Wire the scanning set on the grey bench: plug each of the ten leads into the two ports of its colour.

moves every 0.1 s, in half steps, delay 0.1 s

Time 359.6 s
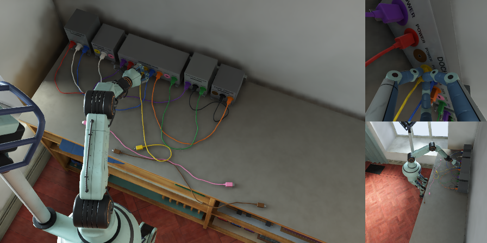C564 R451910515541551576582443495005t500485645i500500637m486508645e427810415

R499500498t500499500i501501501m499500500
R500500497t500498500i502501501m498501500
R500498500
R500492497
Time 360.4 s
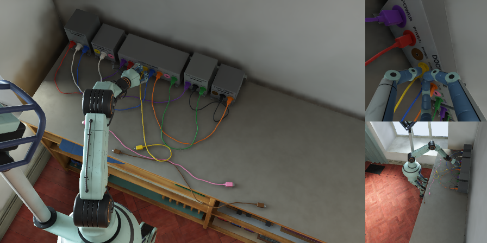C564 R450905512540550576582442495010t500482645i502501638m484510645e426805413

R482456456t500498501i511507506m499500501
R484470461t500498501i512507506m498501501
R487482469t500498501i509505505
R495494484i505503503
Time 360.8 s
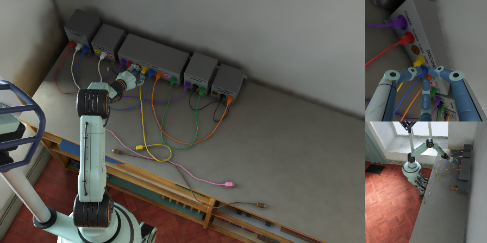C564 R447897504540550577582442495021t500480646i514507644m483510646e425795407

Ri503502502
hold
hold
B500501500
B500505500
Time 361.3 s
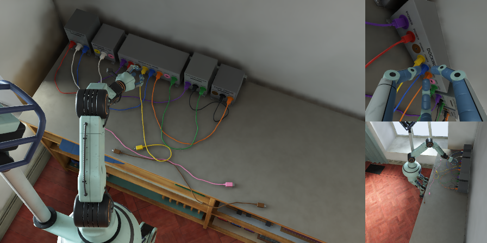C564 R446897502540550576582442495025t500480646i518510647m483510646e424793406

B499513500
B498521500
B498525499
B498526499
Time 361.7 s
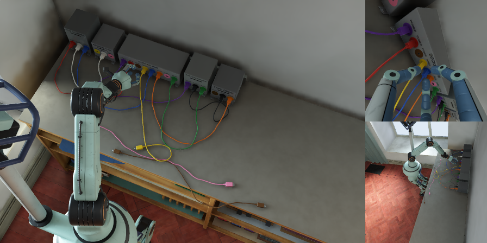C564 R440897504540550576582442495025t500480646i518510647m482510646e420793408

B498522500
B499514500
R502500499
hold
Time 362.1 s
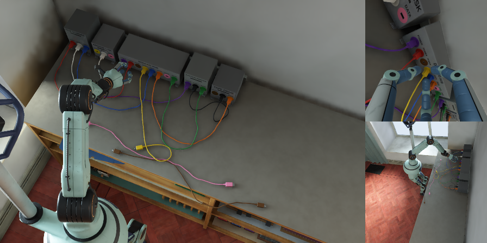C564 R432897507541550576581442495025t500480646i518510647m482510646e411793410

hold
hold
hold
hold
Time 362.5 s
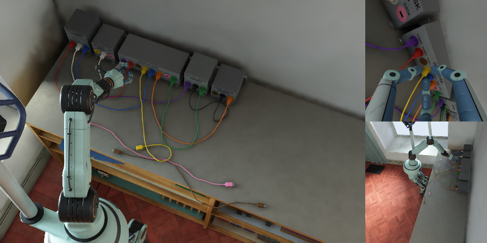C564 R433897506541550576581442495025t500480646i518510647m482510646e411793410

hold
R504500489t500496500i504502500m496502500
R511502475500498500500
R524502454498490501500i503502500
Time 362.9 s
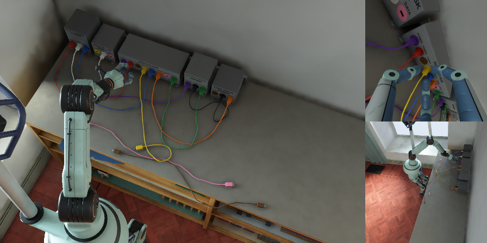C564 R434897505540550576582442495029t500477646i519511647m481511646e411793410

R533500436496480501500
R536500427494470499500
R536502427493464501500
R535504430493462504500
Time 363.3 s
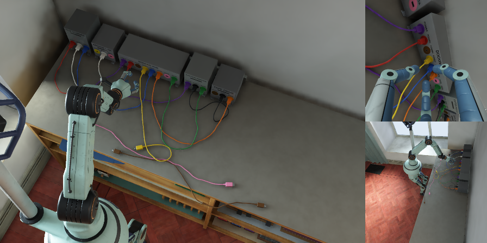C564 R440897491527553581581443510033t500476646i521512647m479512646e418787405

R535504432493462504500
R537504431493462501500
R535502430493462501500
R535502432493462504500
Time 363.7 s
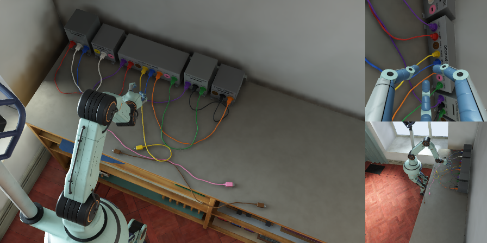C564 R446898476503557582576445535033t500476646i521512647m479512646e432782397

R535504432493462504500
R536502434493462501500
R536502434493462501500
R537502431493462501500
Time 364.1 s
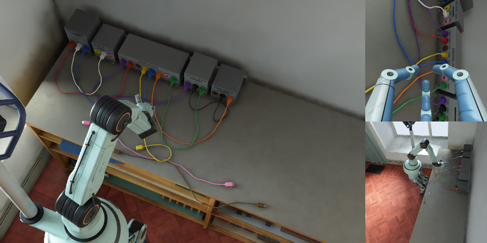C564 R453898461480561577564449558033t500476646i521512647m479512646e444780389

R535502432494462502500
R536502434494460502500
R536504434491462502500
R535504435491462502500
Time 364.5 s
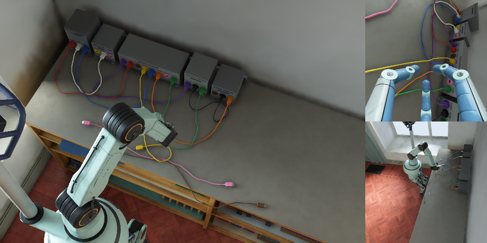C564 R459899446458564565545453576033t500476646i521512647m479512646e454781383

R536502437493462501500
R535504435493460501500
R533506436494460502500
R532512435493462504500
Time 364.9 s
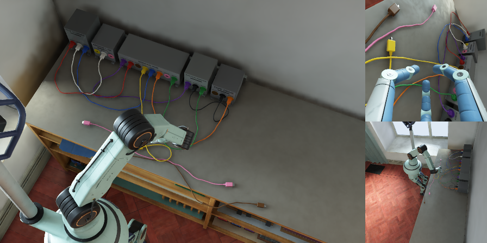C564 R466899431441566547523458588033t500476646i521512647m479512646e462784378

R524522438493462501500
R508540457493466501500
R494552477496474501500
R488546495498486501500
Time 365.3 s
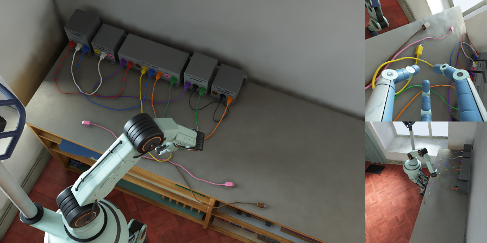C564 R469906419431567527500462593033t500476646i521512647m479512646e469791378

R488530502500494500500
R494512502
hold
hold
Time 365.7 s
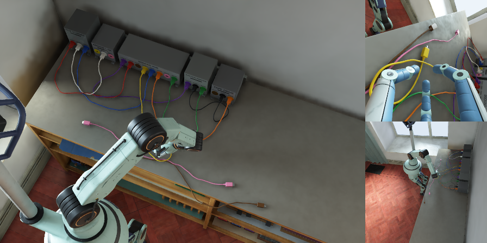C564 R467911419429567524496462593033t500476646i521512647m479512646e471796381

R500486500
R500472500
R500462500
R500458500
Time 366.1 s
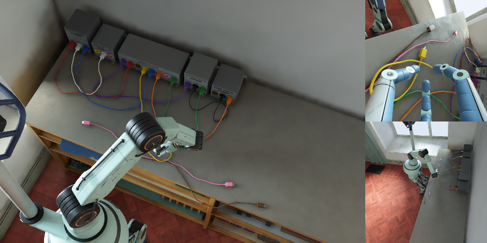C564 R467907419430567524496462593033t500476646i521512647m479512646e470794380

R500472500
hold
hold
hold
B500499500
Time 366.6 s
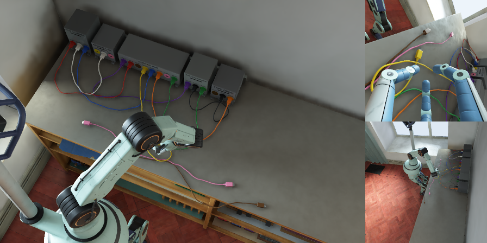C564 R467902419430567524496463593033t500476646i521512647m479512646e468790379

B500495500
B500491500
B500486500
B500481500
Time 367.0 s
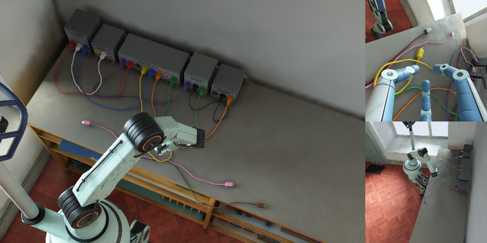C564 R470902418430567524496463593033t500476646i521512647m479512646e470790378

B499477500
B499473500
B500470500
B500468500
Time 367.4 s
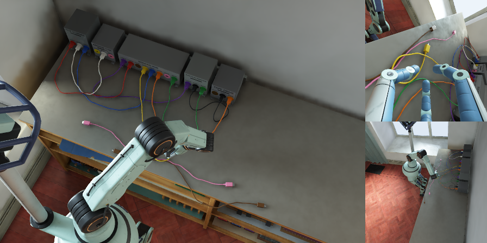C564 R479902414430567524496462593033t500476646i521512647m479512646e479790374

B499465500
B499464500
B499463500
B500463500
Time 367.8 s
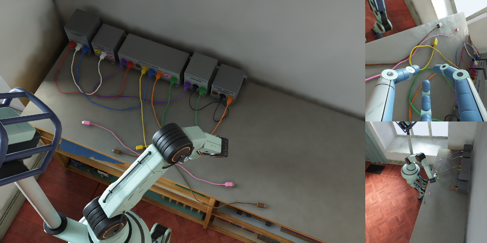C564 R494902408430567524496462593033t500476646i521512647m479512646e492790369

B500464500
R498500501 B500464500
B499466499
B499468499
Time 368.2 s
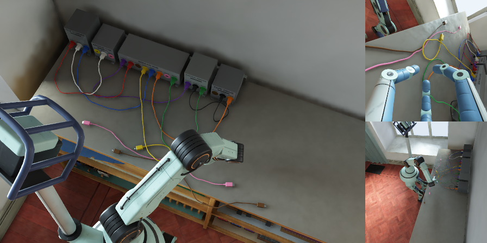C564 R508902402430567524496462593033t500476646i521512647m479512646e507790363

B499472500
B500476500
B500479500
B500484500
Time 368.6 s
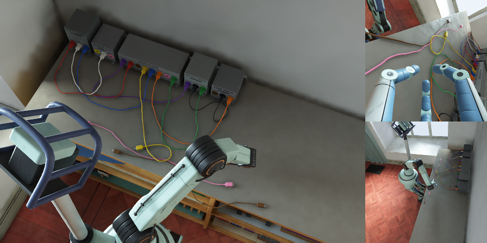C564 R519902398430567524497462593033t500476646i521512647m479512646e519790358

B500488500
B500493500
hold
hold
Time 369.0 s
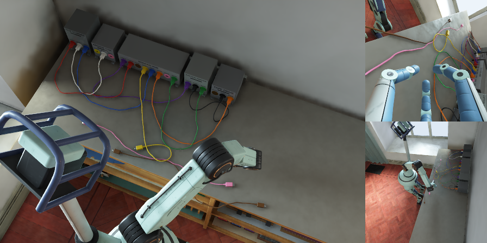C564 R524902396429567524497462593033t500476646i521512647m479512646e524790356

R487500506
R473498512
R451498522500494500500
R430498534500486500500
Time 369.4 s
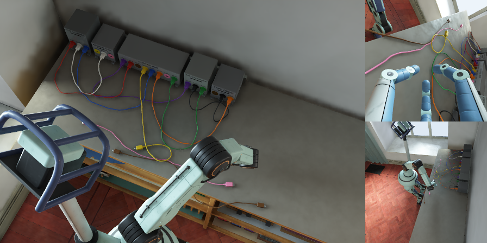C564 R519902398430567524496462593033t500476646i521512647m479512646e522789357

R412498544500478500500
R402496547500472500500
R399496547500470500500
R400496549501472502500
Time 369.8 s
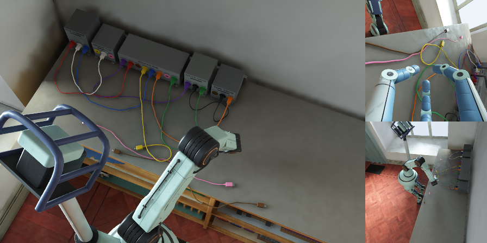C564 R500902407427567511480463591033t500476646i521512647m479512646e513787365

R402496547500472503500
R400498546498472501500
R399506544500472500500
R404518540501472502500
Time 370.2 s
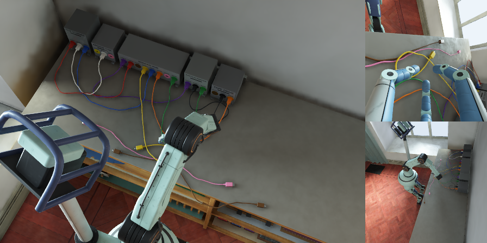C564 R478901416426567494461463584033t500476646i521512647m479512646e501789375

R421536526501476502500
R441548513501484502500
R466542502501492502500
R483528498
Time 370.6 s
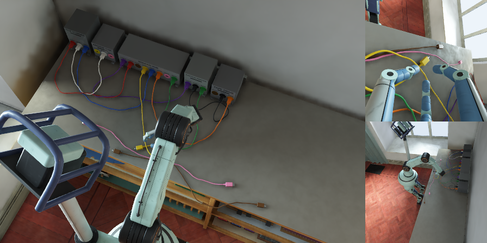C564 R463909421427566483448463577033t500476646i521512647m479512646e492795384

hold
R499504498
hold
hold
R483500496
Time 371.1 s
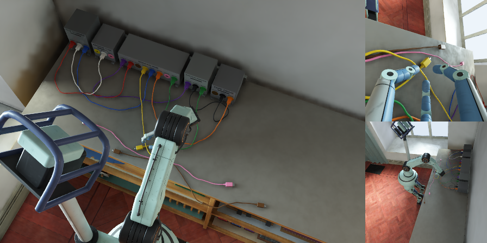C564 R461912420427566483448462577033t500476646i521512647m479512646e492798386

R464500491499500498500
R456502487
R459506488
R470514491502500499500
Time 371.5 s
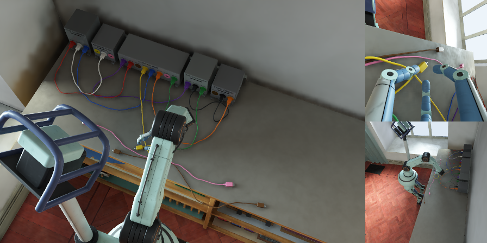C564 R455912419427566483448463577033t500476646i521512647m479512646e488796386

R483524496
R494526499
R500524500
R503518500
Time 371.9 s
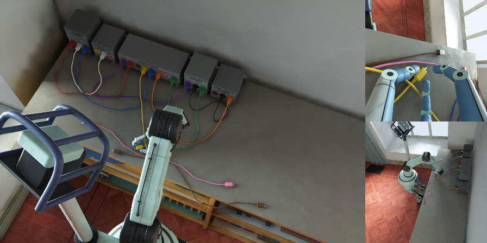C564 R451916418428567483448463577033t500476646i521512647m479512646e486798388

R503512500
Rt500499501
R501506502
Rt500509502i489494500m509494501
